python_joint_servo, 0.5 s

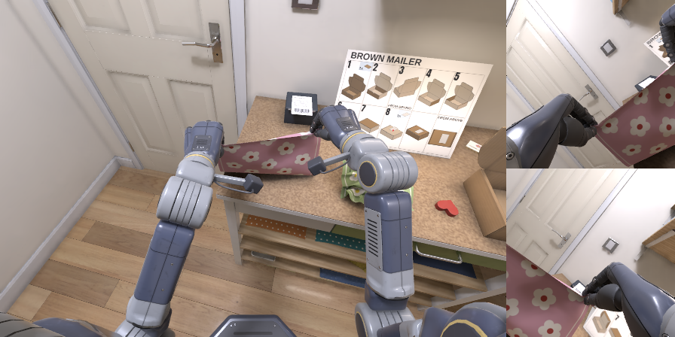R joints 23 18 -24 118 16 -60 -4, 554 -161 1013, 59 12 -80, 78 16 60, 0, tips 13 42 126, 23 50 125, 3 51 127, -12 45 120, -28 49 110. L joints -15 12 -14 125 -28 -67 22, 504 81 1014, 61 -1 -79, -79 2 -61, 0, tips 13 -43 124, 20 -53 126, 4 -52 126, -12 -47 122, -28 -49 109. Torso joints 558. Base. Head 0 51. Camera 109 -1 1414, 63 0 -78, 0 -100 0
right.servo_j([0.407, 0.307, -0.421, 2.066, 0.271, -1.046, -0.074])
right.gripper.move(0.000)
right.move_thumb(0.013, 0.042, 0.126)
right.move_index(0.023, 0.050, 0.125)
right.move_middle(0.003, 0.051, 0.127)
right.move_ring(-0.012, 0.045, 0.120)
right.move_little(-0.028, 0.049, 0.110)
left.servo_j([-0.267, 0.202, -0.239, 2.176, -0.488, -1.171, 0.388])
left.gripper.move(0.000)
left.move_thumb(0.013, -0.043, 0.124)
left.move_index(0.020, -0.053, 0.126)
left.move_middle(0.004, -0.052, 0.126)
left.move_ring(-0.012, -0.047, 0.122)
left.move_little(-0.028, -0.049, 0.109)
torso.move(0.558)
base.move(0.000, 0.000, 0.000)
head.move(-0.001, 0.891)

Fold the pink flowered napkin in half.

right.servo_j([0.334, 0.635, -0.411, 1.816, 0.421, -1.134, -0.058])
right.move_thumb(0.017, 0.064, 0.118)
right.move_index(0.020, 0.037, 0.120)
right.move_middle(0.005, 0.043, 0.123)
left.servo_j([-0.376, 0.408, -0.273, 2.167, -0.670, -1.515, 0.458])
left.move_thumb(0.017, -0.060, 0.117)
left.move_index(0.020, -0.040, 0.121)
left.move_middle(0.004, -0.046, 0.123)
left.move_ring(-0.012, -0.048, 0.122)
head.move(-0.001, 0.888)
